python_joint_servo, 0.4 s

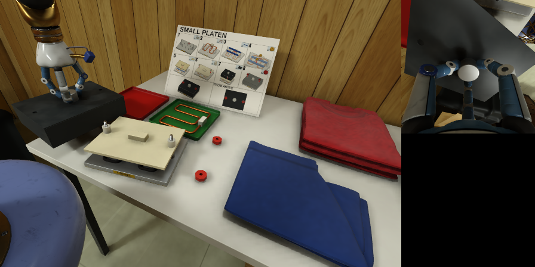R joints -10 43 37 99 -33 49 -110, 446 289 127, 0 0 -100, -99 15 0, 33, tips 0 -24 146, 22 13 146, -21 12 146. Torso joints 578. Camera 109 -271 416, 74 30 -60, 42 -90 7
arm.servo_j([-0.178, 0.743, 0.643, 1.732, -0.569, 0.863, -1.917])
arm.gripper.move(0.033)
arm.move_thumb(0.000, -0.024, 0.146)
arm.move_index(0.022, 0.013, 0.146)
arm.move_middle(-0.021, 0.012, 0.146)
torso.move(0.578)

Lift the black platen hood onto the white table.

arm.servo_j([-0.190, 0.831, 0.620, 1.748, -0.658, 0.771, -1.993])
arm.gripper.move(0.018)
arm.move_thumb(0.000, 0.001, 0.132)
arm.move_index(-0.011, -0.007, 0.124)
arm.move_middle(0.011, -0.006, 0.123)
